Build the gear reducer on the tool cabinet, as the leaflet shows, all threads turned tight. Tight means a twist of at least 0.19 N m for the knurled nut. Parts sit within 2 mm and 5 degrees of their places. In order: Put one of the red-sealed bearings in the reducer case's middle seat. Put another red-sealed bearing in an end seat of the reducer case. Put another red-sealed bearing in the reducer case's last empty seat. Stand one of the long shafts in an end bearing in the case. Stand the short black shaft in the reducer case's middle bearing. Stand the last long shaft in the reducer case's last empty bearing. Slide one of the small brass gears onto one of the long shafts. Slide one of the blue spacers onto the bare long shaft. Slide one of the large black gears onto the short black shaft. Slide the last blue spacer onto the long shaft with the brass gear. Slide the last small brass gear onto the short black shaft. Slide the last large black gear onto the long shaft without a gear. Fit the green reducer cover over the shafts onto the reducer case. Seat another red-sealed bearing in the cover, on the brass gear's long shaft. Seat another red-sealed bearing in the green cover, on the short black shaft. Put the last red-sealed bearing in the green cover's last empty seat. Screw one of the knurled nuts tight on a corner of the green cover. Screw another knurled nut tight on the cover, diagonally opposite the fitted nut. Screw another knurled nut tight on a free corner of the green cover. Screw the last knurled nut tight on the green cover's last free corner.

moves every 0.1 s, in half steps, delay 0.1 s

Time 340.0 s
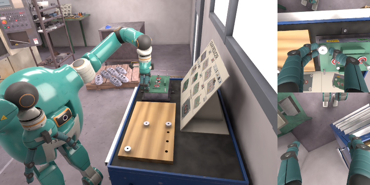C531 R423616349500600500559500581126t500425646i512574647m488574647e370577300 L501624464500600500519500598025t500521646i512479646m488479647e468573531

L500500500500464500500t500495500i500504500m500505500
L500500500500488500500t500501500i500504500m500501500
Lt500496499i500501500m500503499
Lt500490496i500506498m500508497
L500500500500504500500t500486494i500508497m500510496
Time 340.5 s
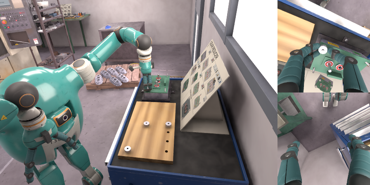C531 R423616349500600500559500581126t500425646i512574647m488574647e370577300 L501624464500600500487500599018t500518646i512483647m488482647e467572531

L500500500500526500500
L501500498500552500500t500487495i500509497m500510497
L501500498500578500500t500487495
L501500498500598500500e504506500
L501500498500608500500t500485494i500511496m500511496
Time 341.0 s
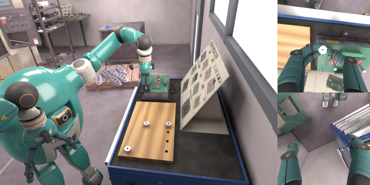C531 R423616349500600500559500581126t500425646i512574647m488574647e370577300 L501625464500600500523500597015t500516645i512483646m488484647e468572531

L501500498500612500500t500484493m500512495
L501500498500610500500t500483493i500512495m500513495
L499500497500610500500
L498498499500610500500
L498498499500610500500
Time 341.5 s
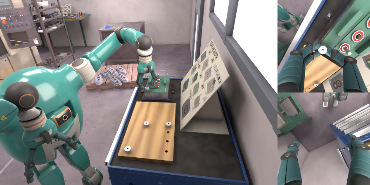C531 R423616349500600500559500581126t500425646i512574647m488574647e369577300 L501625464500600500595500532014t500516645i512484646m488485646e468573531

L498500499500610500500
L498500499500612500500
L498498499500610500500
L500498500500610500500
L500500500500610500500e503506499
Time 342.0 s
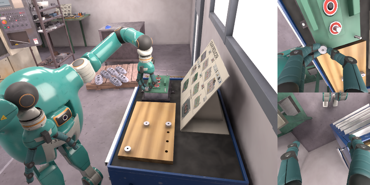C531 R423616349500600500559500581126t500425646i512574647m488574647e369577300 L501625463500600500576500435014t500516645i512484646m488485646e468573531

L499498502500610500500
L499498502500610500500
L499500502500610500500
L499498502498610499500
L499498502498610499500
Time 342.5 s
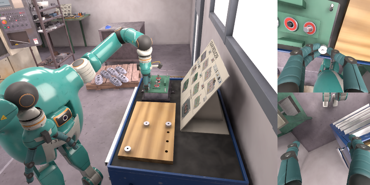C531 R423616349501600500559500581126t500425646i512574647m488574647e370577300 L500625463499600500484500401014t500516645i512484646m488485646e469573531

L499500502500610500500
L502498501500612500500
L502498501500612500500
L502498501498610499500
L502498501498610499500e501506503
